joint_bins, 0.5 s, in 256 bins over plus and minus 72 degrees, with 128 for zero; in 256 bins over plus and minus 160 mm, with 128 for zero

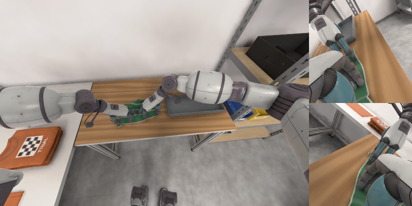R joints 92 32 -94 106 97 -54 -51, 521 74 822, 0 1 -100, -44 90 1, 48, tips 21 24 153, 30 92 155, 6 92 155. L joints 88 78 -99 130 70 -32 -12, 452 231 824, 0 0 -100, -42 91 0, 48, tips 21 -23 153, 30 -92 154, 6 -92 154. Torso joints 480. Camera 187 9 1432, 57 7 -82, 13 -99 0

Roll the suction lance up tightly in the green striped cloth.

127 128 128 127 128 128 127 104 128 128 128 128 128 128 128 128 128 127 128 128 127 128 129 128 104 128 128 128 128 128 128 128 128 128 128
